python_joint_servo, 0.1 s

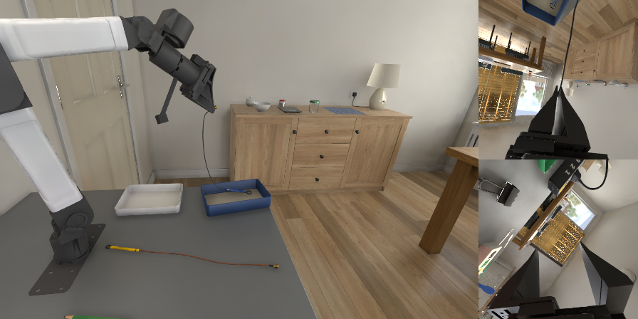R joints -60 -28 155 21 7 -18, 281 -348 925, 89 43 -11, -28 73 62, 75. L joints -37 -11 93 43 81 -6, 374 514 1084, 74 37 -56, -45 90 0, 4. Camera 360 -141 1221, 14 90 -40, 99 -14 4
right.servo_j([-1.050, -0.488, 2.701, 0.361, 0.127, -0.320])
right.gripper.move(0.075)
left.servo_j([-0.654, -0.191, 1.620, 0.744, 1.414, -0.112])
left.gripper.move(0.004)

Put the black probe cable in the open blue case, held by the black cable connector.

left.servo_j([-0.738, -0.211, 1.715, 0.754, 1.391, -0.149])
left.gripper.move(0.000)
